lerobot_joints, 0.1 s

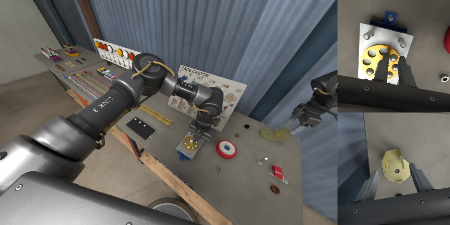R joints 101 31 -140 37 -68 40 18, 636 -534 108, 0 0 -100, -99 15 0, 60. L joints 98 -11 -113 84 -67 10 -19, 472 -58 51, 0 0 -100, -41 -91 0, 19. Torso joints 739. Base. Camera 129 18 596, 68 16 -72, 23 -97 0
{"right_j1.pos": 100.7, "right_j2.pos": 31.4, "right_j3.pos": -139.9, "right_j4.pos": 36.9, "right_j5.pos": -68.0, "right_j6.pos": 40.2, "right_j7.pos": 18.2, "right_grip.pos": 55, "left_j1.pos": 97.8, "left_j2.pos": -11.0, "left_j3.pos": -112.8, "left_j4.pos": 84.3, "left_j5.pos": -66.5, "left_j6.pos": 10.0, "left_j7.pos": -18.5, "left_grip.pos": 17, "t1.pos": 739.0, "forward.pos": 0.0, "left.pos": 0.0, "turn_left.pos": 0.0}

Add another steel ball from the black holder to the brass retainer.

{"right_j1.pos": 100.8, "right_j2.pos": 31.6, "right_j3.pos": -139.7, "right_j4.pos": 37.1, "right_j5.pos": -68.0, "right_j6.pos": 39.9, "right_j7.pos": 18.2, "right_grip.pos": 55, "left_j1.pos": 101.2, "left_j2.pos": -10.1, "left_j3.pos": -110.2, "left_j4.pos": 86.3, "left_j5.pos": -68.5, "left_j6.pos": 12.4, "left_j7.pos": -17.6, "left_grip.pos": 27, "t1.pos": 739.1, "forward.pos": 0.0, "left.pos": 0.0, "turn_left.pos": 0.0}
